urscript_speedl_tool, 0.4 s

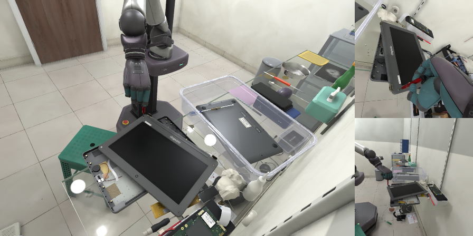R -64 413 478, 0 100 -6, 24 -6 -97, 1, tips 18 34 106, 19 55 108, 7 45 63, -11 44 56, -22 42 51. Camera 503, 8 70 71, 99 -12 0

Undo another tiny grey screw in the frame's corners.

speedl(in_tool([0.003, 0.001, 0.000, -0.01, 0.03, -0.64]), a=5)
rq_move(255)
set_thumb([0.000, 0.000, 0.000])
set_index([0.000, 0.000, 0.000])
set_middle([0.000, 0.000, 0.000])
set_ring([0.000, 0.000, 0.000])
set_little([0.000, 0.000, 0.000])
